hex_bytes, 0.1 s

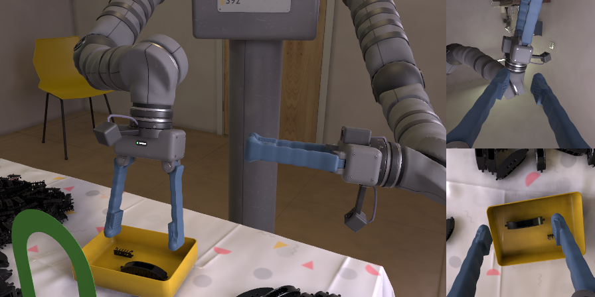R -122 351 563, -8 97 -25, -95 0 32, 93. L 48 215 570, -99 -8 15, -13 -21 -97, 34. Camera 436, 0 35 94, 100 0 0

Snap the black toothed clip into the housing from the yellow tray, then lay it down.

800800800800800800400800800800800800800BA5
